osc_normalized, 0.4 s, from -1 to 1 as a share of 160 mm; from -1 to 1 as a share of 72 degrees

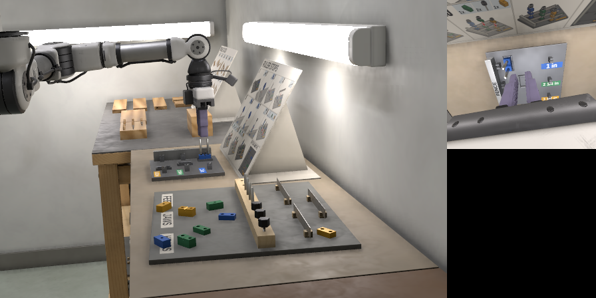R 673 350 98, 0 0 -100, 11 -99 0, 15. Base. Camera 511 -1314 404, 12 97 -21, 99 -14 -5

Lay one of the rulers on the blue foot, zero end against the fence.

[0.087, -0.483, -0.007, -0.005, 0.003, 0.215, 0.78, 0.000, 0.000, 0.000]
